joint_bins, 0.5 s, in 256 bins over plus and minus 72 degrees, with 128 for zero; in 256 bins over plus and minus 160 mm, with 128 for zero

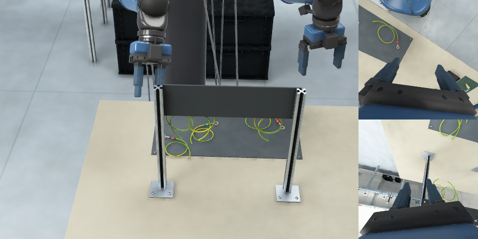R joints -2 -17 130 -17 -73 -1, 453 -266 1025, 62 -26 -74, 6 96 -29, 42. L joints 1 0 117 0 -113 -1, 432 221 982, 7 0 -100, 0 100 0, 94. Torso joints 794. Camera 1591 -523 1935, -73 21 -65, 30 96 -2

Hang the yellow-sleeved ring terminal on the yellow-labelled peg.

95 118 112 52 168 197 78 133 126 130 129 128 123 255 128
